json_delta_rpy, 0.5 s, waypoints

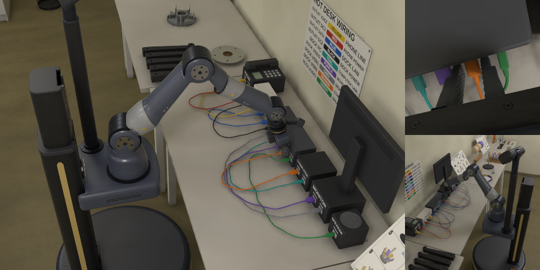R 641 -73 40, 26 0 -96, -2 -100 0, 24. Base. Camera -38 -1305 1280, 21 73 -65, 96 -26 2

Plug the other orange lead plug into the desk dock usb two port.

{"arm": {"position": {"x": -25.2, "y": -0.8, "z": 53.9}, "grip": 0.34}, "base": {"forward": 0.2, "left": -0.1, "turn_left": 0.0}}
